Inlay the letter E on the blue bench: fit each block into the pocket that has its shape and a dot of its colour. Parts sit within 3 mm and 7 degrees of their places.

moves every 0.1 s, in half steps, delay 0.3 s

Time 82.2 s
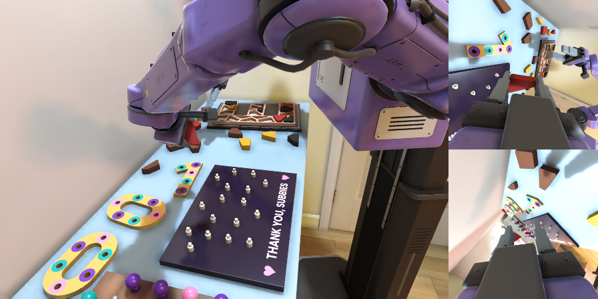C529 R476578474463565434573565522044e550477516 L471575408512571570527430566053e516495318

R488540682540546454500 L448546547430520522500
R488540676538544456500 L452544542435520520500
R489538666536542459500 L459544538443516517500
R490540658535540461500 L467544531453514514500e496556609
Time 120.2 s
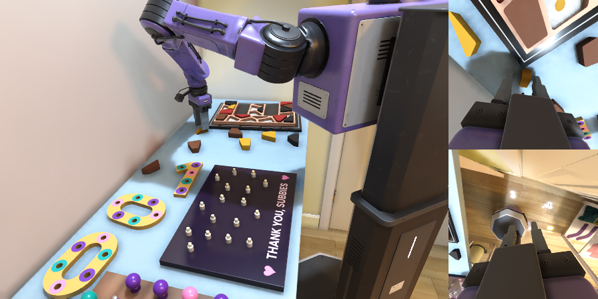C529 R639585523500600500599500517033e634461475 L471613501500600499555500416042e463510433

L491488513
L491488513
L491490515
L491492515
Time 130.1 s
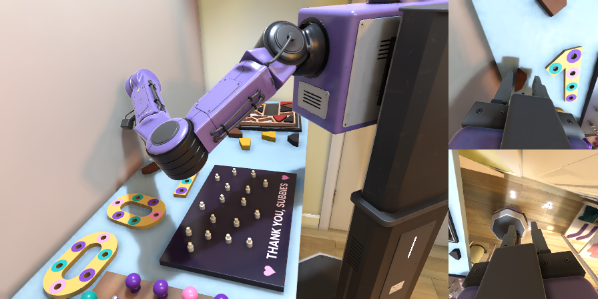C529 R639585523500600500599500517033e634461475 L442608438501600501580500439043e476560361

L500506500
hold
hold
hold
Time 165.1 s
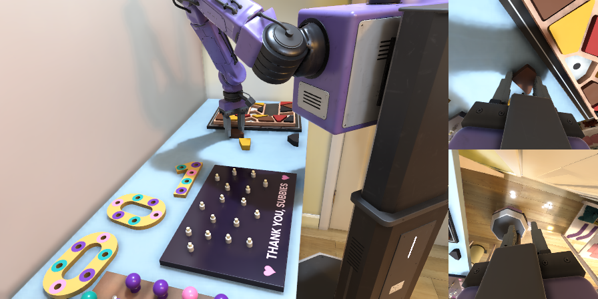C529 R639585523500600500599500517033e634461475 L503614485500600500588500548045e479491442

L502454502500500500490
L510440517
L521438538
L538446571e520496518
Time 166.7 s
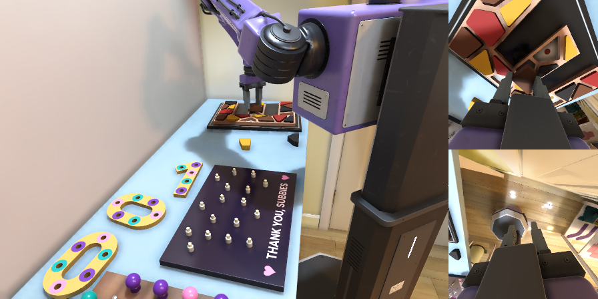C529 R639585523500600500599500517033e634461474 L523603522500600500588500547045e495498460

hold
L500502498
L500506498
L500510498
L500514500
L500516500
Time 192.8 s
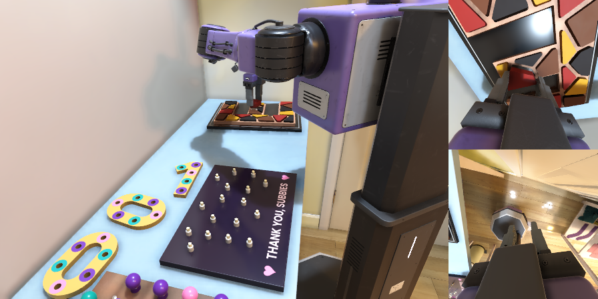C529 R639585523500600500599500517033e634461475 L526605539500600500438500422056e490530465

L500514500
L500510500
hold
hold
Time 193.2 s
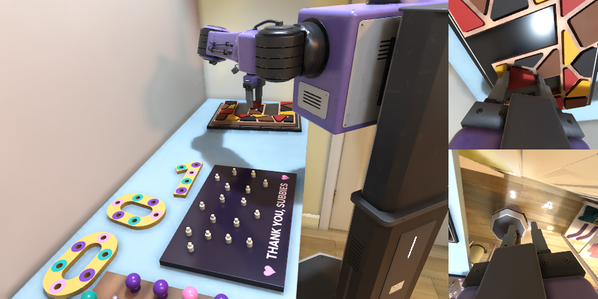C529 R639585523500600500599500517033e634461475 L526608539500600500438500422056e491531465

hold
L500500500500500500510
L500500500500500500505
hold
hold
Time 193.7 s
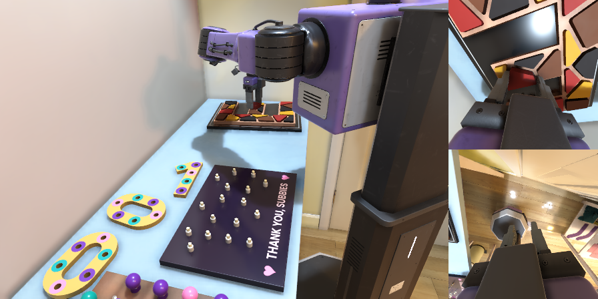C529 R639585523500600500599500517033e634461475 L526608539500600500438500422056e491532465

hold
L500494500
L500484498
L497466492500494500500
L494448482500482500500e477468486
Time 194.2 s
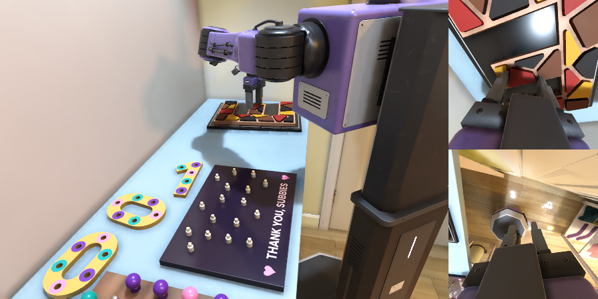C529 R639585523500600500599500517033e634461475 L526608539500600500438500422061e491532465

L489428463500468500500e457456472
L483412441500452498528
L477400420500442500500
L473398402498436498500
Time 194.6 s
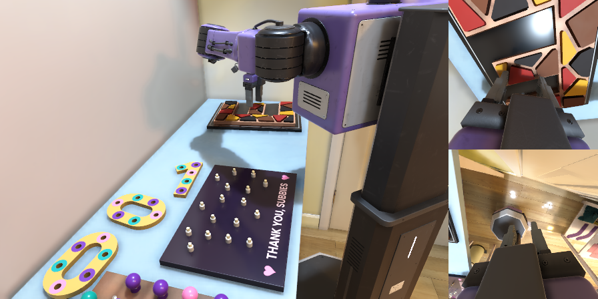C529 R639585523500600500599500517033e634461475 L526605538500600500440500420061e490529465

L471402396498434500500
L471410396498434498500
L474422408498440500500e451438424
L479436422498450500500
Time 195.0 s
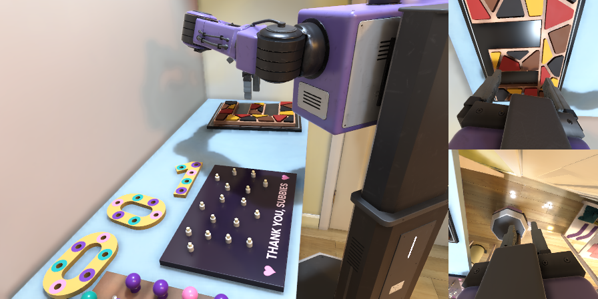C529 R639585523500600500599500517033e634462474 L523591528500600501463501407089e480519457

L487456445498466500500
L493474466498480500500
hold
hold
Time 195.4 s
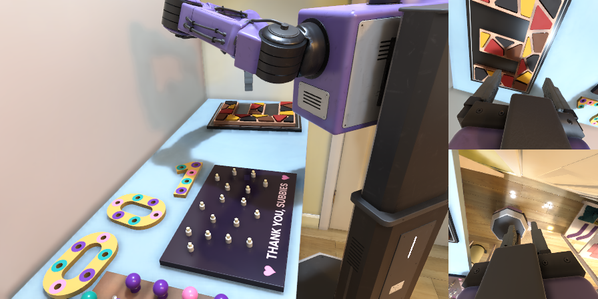C529 R639585523500600500599500517033e634461475 L519578514500600501494501400089e472509445

hold
hold
hold
hold
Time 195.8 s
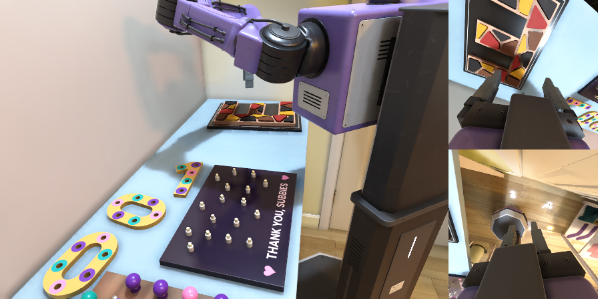C529 R639585523500600500599500517033e634461475 L518575510500600501502501400089e470506442

hold
hold
hold
hold
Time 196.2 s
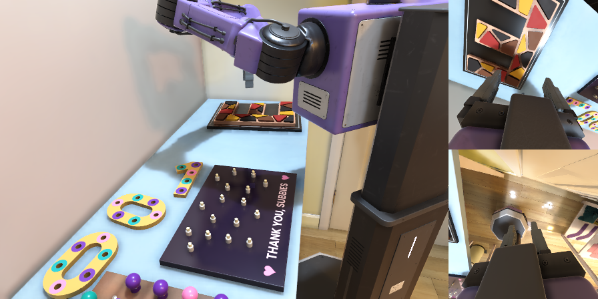C529 R639585523500600500599500517033e634461475 L518575510500600500502500400089e470506442

hold
hold
hold
hold
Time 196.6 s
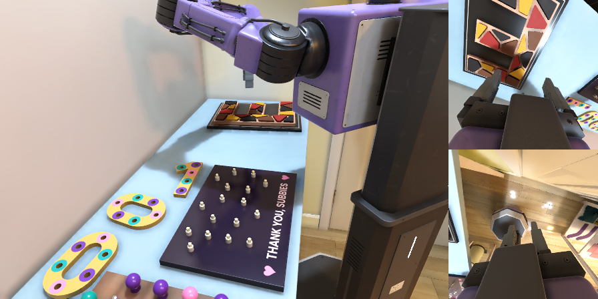C529 R639585523500600500599500517033e634461475 L518575510500600500502500400089e470506442

done
